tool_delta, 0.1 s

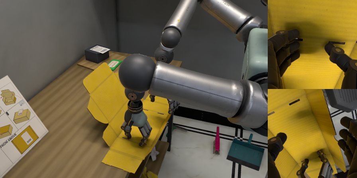R 116 689 962, 2 100 -1, 73 -2 -68, 96, tips 0 -57 146, 23 56 147, 0 57 147, -23 57 147. L -4 778 841, 1 100 0, -92 1 40, 44, tips 0 32 145, 23 -30 147, 0 -30 147, -23 -30 147. Base. Camera 799, -1 54 84, 100 2 0

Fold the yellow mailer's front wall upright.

R502525515499500468504t500498499i500503499m500501499r500501499 L499499509500500500502t500502501i500500501m500499500r500501500 B500500500
